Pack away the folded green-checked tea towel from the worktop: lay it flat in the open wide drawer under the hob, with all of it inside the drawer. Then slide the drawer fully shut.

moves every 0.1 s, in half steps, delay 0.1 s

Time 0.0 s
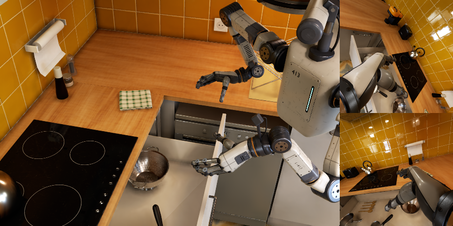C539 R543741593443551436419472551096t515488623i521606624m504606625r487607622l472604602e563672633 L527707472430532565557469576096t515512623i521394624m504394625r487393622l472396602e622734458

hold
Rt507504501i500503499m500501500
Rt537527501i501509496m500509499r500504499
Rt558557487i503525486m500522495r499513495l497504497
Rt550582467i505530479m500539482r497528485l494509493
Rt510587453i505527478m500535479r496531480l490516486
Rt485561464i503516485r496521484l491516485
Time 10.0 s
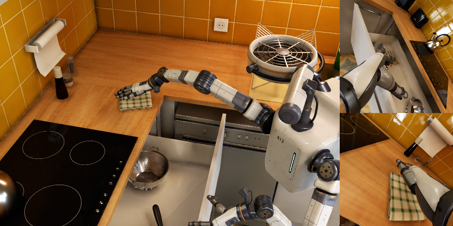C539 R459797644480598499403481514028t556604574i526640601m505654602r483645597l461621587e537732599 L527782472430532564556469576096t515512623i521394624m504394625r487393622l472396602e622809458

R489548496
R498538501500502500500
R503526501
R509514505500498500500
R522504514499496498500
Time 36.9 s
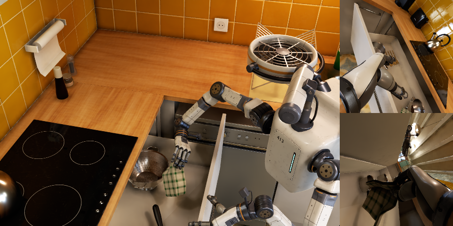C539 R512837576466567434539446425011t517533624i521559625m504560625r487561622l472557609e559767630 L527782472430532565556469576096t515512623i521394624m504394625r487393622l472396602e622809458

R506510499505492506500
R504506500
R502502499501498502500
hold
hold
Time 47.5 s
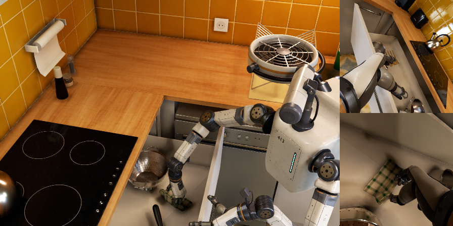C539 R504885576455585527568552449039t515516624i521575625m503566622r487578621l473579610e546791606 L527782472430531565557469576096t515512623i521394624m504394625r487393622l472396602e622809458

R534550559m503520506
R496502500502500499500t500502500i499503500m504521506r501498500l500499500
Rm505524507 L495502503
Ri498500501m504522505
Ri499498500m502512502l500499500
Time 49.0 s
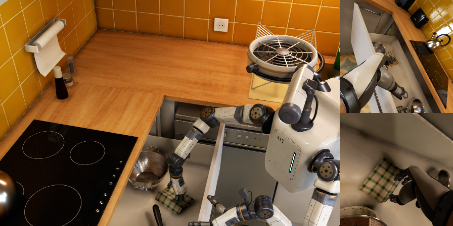C539 R505881577455586525568551448049t515517624i521577626m505586627r488577621l472579610e547787611 L527782472430532565556469576096t515512623i521394624m504394625r487393622l472396602e622809458

R519494537
R518496534
R512498525
R507498515
hold
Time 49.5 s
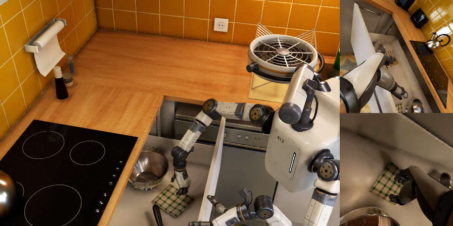C539 R510879586455586525568551447045t515517624i521577626m504577625r488577621l472579610e550782617 L527782472430532565557469576096t515512623i521394624m504394625r487393622l472396602e622809458

hold
R500502500
hold
R500496500
R499486498496500500500
R497470495489500496500
R498452490483500492500
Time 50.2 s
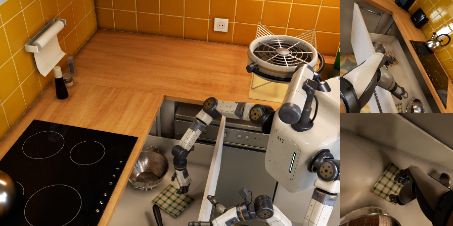C539 R510878586455586524568550447045t515517624i521577626m504577625r488577621l472579610e551781619 L527782472430532565556469576096t515512623i521394624m504394625r487393622l472396602e622809458

R498434486478498490500
R497420484473498488500
R495412485469498486500
R494410483469498486500
R493408481467498486500
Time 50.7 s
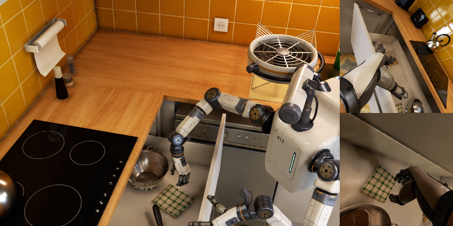C539 R510860582465594503573530439045t515517624i521577626m504577625r488577621l472579610e552771624 L527782472430532565557469576096t515512623i521394624m504394625r487393622l472396602e622809458

R492408482467498486500
R490406483467498486500
R488408483468498484500
R484410485468498484500
R481410487469498486500
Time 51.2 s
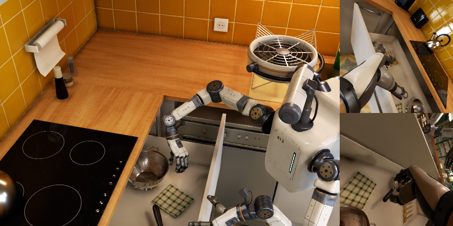C539 R509834576478594475576500435045t515517624i521577626m504577625r488577621l472579610e553764627 L527782472430532565557469576096t515512623i521394624m504394625r487393622l472396602e622809458

R481408487467498486500
R480410485469498486500
R483418486472498487500
R486432489474500488500
R490450492482500490500
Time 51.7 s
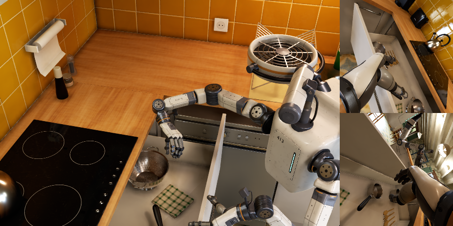C539 R504809571491585448575472440045t515517624i521577626m504577625r488577621l472579610e550766623 L527782472430532564556469576096t515512623i521394624m504394625r487393622l472396602e622809458

R492468493489500494500
R496484495494500496500
R497494499
hold
R500500500
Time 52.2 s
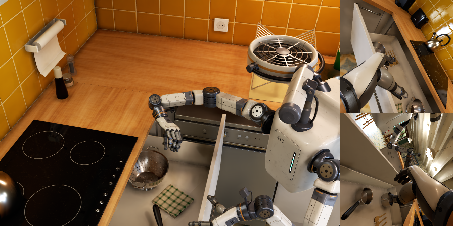C539 R502801570495580440573462444045t515517624i521577626m504577625r488577621l472579610e547768620 L527782472430532565556469576096t515512623i521394624m504394625r487393622l472396602e622809458

hold
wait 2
Re501510497
hold
Re500518496
R504500498497500499500
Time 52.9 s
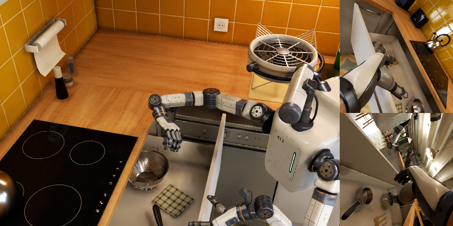C539 R502800570495580440573462444045t515517624i521577626m504577625r488577621l472579610e547769620 L527782472430532565556469576096t515512623i521394624m504394625r487393622l472396602e622809458

R510500493495500498500
R517498490492502497500
R530496480484502494500
R542494472477502493500
R554496464472504491500
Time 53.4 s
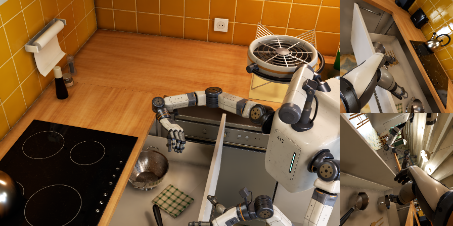C539 R507800566497574433571454447045t515517624i521577626m504577625r488577621l472579610e550770623 L527782472430532565557469576096t515512623i521394624m504394625r487393622l472396602e622809458

R561494461468506488500
R564494462468508488500
R566498472473510488500
R567500489479514488500e501400493
R571498505485520487500e502402486
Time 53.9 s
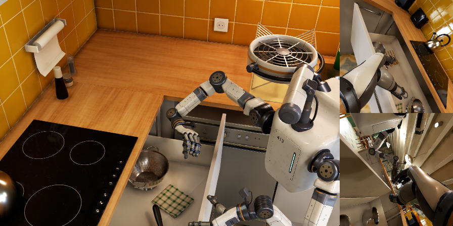C539 R526798556498553415561433457045t515517624i521577626m504577625r488577621l472579610e557753630 L527782472430532565556469576096t515512623i521394624m504394625r487393622l472396602e622809458

R570498518493526485500
R571498531497530484500
R574498536497532484500e514438483
R574498536495530485500e497454475
R576500536495530485500e486472475
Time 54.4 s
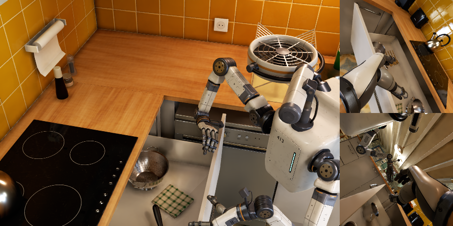C539 R545796563481549415536423448045t515517624i521577626m504577625r488577621l472579610e560730626 L527782472430532565557469576096t515512623i521394624m504394625r487393622l472396602e622809458

R574500536495528485500e490492487
R573500535493528485500e495510503
R569504530495528489500
R557514522499526494500
R544526515503524501500
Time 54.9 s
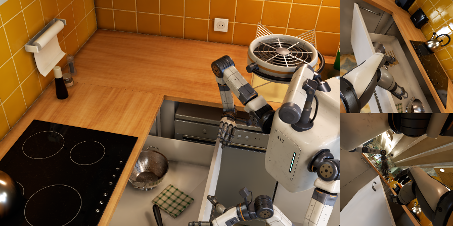C539 R563796573462549421510418444045t515517624i521577626m504577625r488577621l472579610e558729624 L527782472430532565557469576096t515512623i521394624m504394625r487393622l472396602e622809458

R528542505510524507500
R516552497516524510500
R510556493519522513500
R507558490522522514500
R504558489524522513500
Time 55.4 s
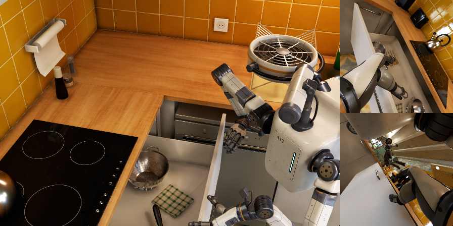C539 R568808573441553439502426433045t515517624i521577626m504577625r488577621l472579610e559743630 L527782472430532565556469576096t515512623i521394624m504394625r487393622l472396602e622809458

R505558491526522512500
R505558491526520512500
R502560490525520511500
R498556492524518509500
R495552494523516507500
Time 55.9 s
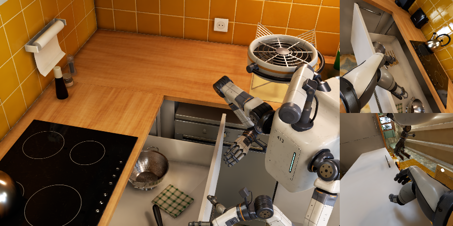C539 R568825572425557466494443418045t515517624i521577626m504577625r488577621l472579610e563762633 L527782472430532565556469576096t515512623i521394624m504394625r487393622l472396602e622809458

R486544498518514505500
R474536501512510503500
R459526508
R446518512502502499500
R433510518
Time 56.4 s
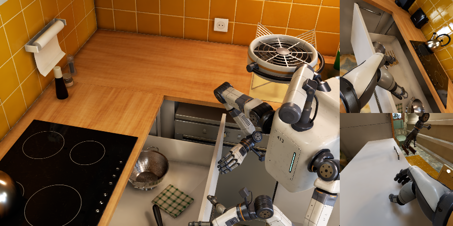C539 R561835573420557480489453412045t515517624i521577626m504577625r488577621l473579609e564770633 L527782472430532564556469576096t515512623i521394624m504394625r487393622l472396602e622809458

R413506522l498500500
R397506525
R395504524r498499502l496499500
R401500524r498499502
R405498524499504498500
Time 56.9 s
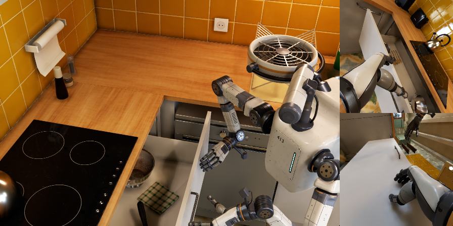C539 R540837577420557480490454412045t515517624i521577626m504577625r488577621l473580609e561760632 L527782472430532564556469576096t515512623i521394624m504394625r487393622l472396602e622809458

R405498524r498500501l498499500
R403496525
R402496525
R402496525
R402494525
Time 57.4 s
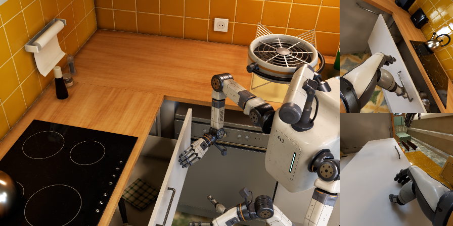C539 R516837583421557480489454412045t515517624i521577626m504577625r488577622l472579609e560755632 L527782472430532565556469576096t515512623i521394624m504394625r487393622l472396602e622809458

R403494525498504501500r497501500
R405494524
R410492524r497502500l499500501
R420492522
R430494519
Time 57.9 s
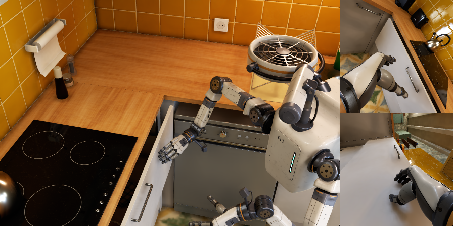C539 R493837589420557480489455412045t515517624i521577626m504577625r487577621l472579609e559758631 L527782472430532564556469576096t515512623i521394624m504394625r487393622l472396602e622809458

R443496515498502501500
R455496512
R467498509497502499500r499502501l500500499
R475496507
R481498507
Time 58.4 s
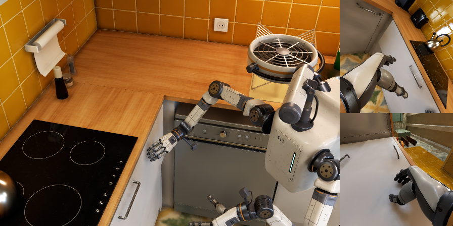C539 R481837592421557480489454412045t515517624i521577626m504577625r487577622l472579609e557764630 L527782472430532564556469576096t515512623i521394624m504394625r487393622l472396602e622809458

R486498504l501501500
hold
Rr499502500
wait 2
R494498501
R492498502
R490498502
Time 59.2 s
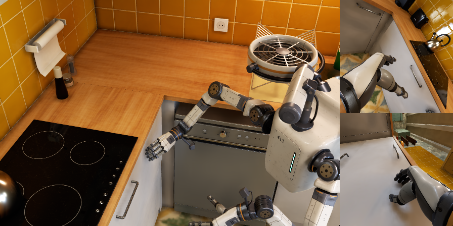C539 R480837592420557480489454412045t515517624i521577626m504577625r488577621l473580609e557766629 L527782472430532565556469576096t515512623i521394624m504394625r487393622l472396602e622809458

R488498503r498502501
R486498504
R486498504500502500500
R488498503r498502502
R488498503
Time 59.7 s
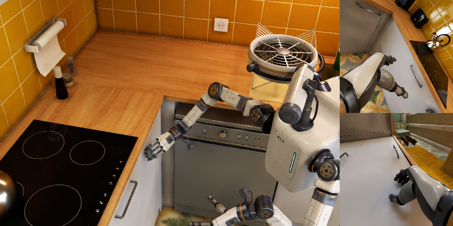C539 R478837593420557480489454412045t515517624i521577626m504577625r488578621l473580609e557766629 L527782472430532565556469576096t515512623i521394624m504394625r487393622l472396602e622809458

R488498503r497502501
R486498504
R486498504
R486496504
R486496504
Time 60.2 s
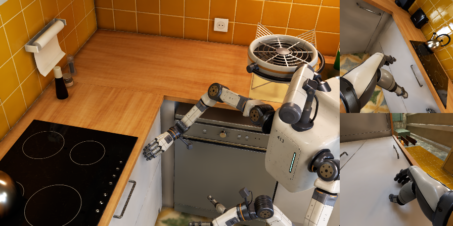C539 R477837593420557480489454412045t515517624i521577626m504577625r488578622l473580609e557767629 L527782472430532565556469576096t515512623i521394624m504394625r487393622l472396602e622809458

R486496504
R485496505
R483496506
R500500500
hold
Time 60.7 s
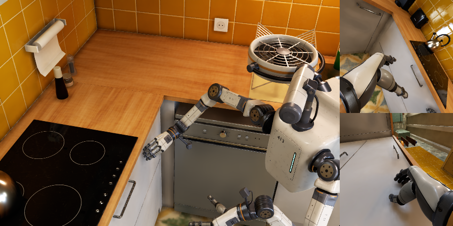C539 R476837593420557480490454412045t515517624i521577626m504577625r488577621l473580609e556768628 L527782472430532565557469576096t515512623i521394624m504394625r487393622l472396602e622809458

Rr497501501
hold
hold
Rr499501500
R500496500t500499500i500501500m500501500r499503500l500501500
R508494498
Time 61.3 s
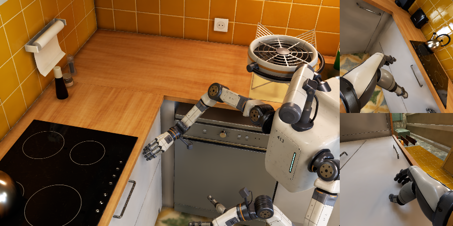C539 R477837593420557480489454412045t515517624i521577626m504577625r486578622l473580609e557767629 L527782472430532565556469576096t515512623i521394624m504394625r487393622l472396602e622809458

R525494493t500495500i500505500m500504500r499507500l500504500
R547494487r501503500
R561490485t500493500i500507500m500507500r502505500l500507500
R567488482
R565488483t500493500i500506500m500506500r501505500l500505500
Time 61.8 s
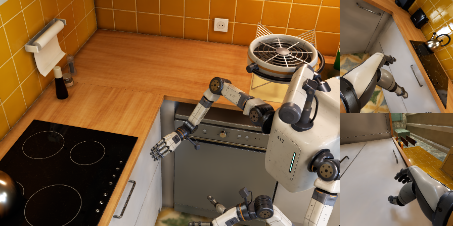C539 R488834590420557481488454412058t515511624i521584626m504584625r487585622l473587609e558760631 L527782472430532565556469576096t515512623i521394624m504394625r487393622l472396602e622809458

R557490485
R545492488i500504500m500503500r500503500l500502500
R529496491i500502500l500501500
R515498495l500501500
hold
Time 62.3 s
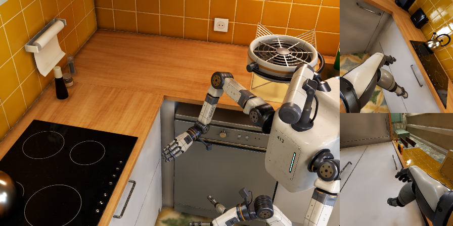C539 R500832587420557481488453412069t515505624i521589626m504589625r487589622l473591609e560752632 L527782472430532565556469576096t515512623i521394624m504394625r487393622l472396602e622809458

hold
hold
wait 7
R500500500502500499500
hold
hold
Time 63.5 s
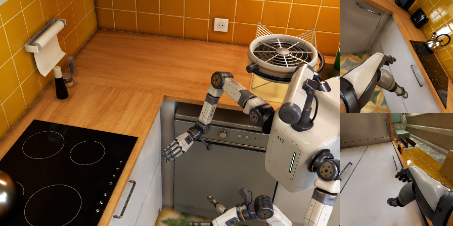C539 R501832587420557481488454412069t514505624i521589626m504589625r487589622l473590609e560752632 L527782472430532565556469576096t515512623i521394624m504394625r487393622l472396602e622809458

hold
hold
hold
hold
hold
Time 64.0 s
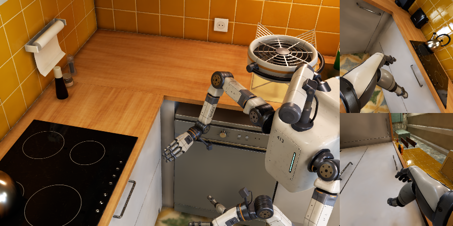C539 R501832587420557481488454412069t514505624i521589626m504589625r487589622l473590609e560752632 L527782472430532565556469576096t515512623i521394624m504394625r487393622l472396602e622809458

done
